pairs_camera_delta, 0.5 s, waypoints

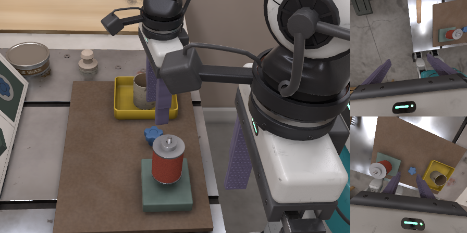R -34 -19 836, -7 73 68, -29 -66 69, 56. L 74 118 442, -7 73 68, -9 -68 73, 128. Base. Camera 685, 7 -73 -68

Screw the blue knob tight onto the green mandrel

R: position x=-9 y=+31 z=+54 rotation rx=+0.2 ry=+1.7 rz=+1.8 | L: position x=+0 y=+0 z=+0 | base forward=+0 left=+0 turn_left=+0.0
